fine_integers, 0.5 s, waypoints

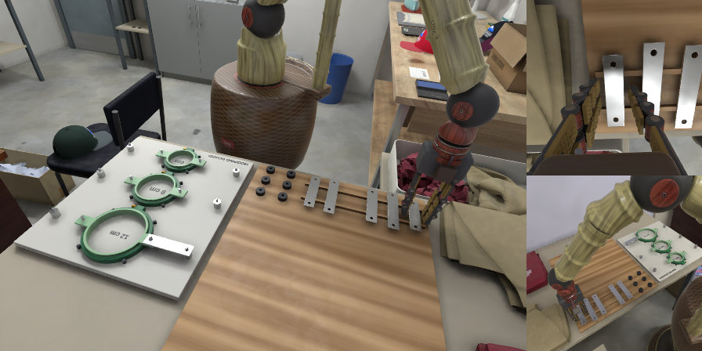R 181 614 37, 0 0 -100, 35 -94 0, 38. Base. Camera 832 615 559, -62 -45 -64, -61 79 4
18089,61404,3724,-30871,-5598,-39,3828,0,0,0

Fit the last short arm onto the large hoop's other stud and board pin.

18079,61387,3583,-30863,-5596,-43,30,10,-1,-1
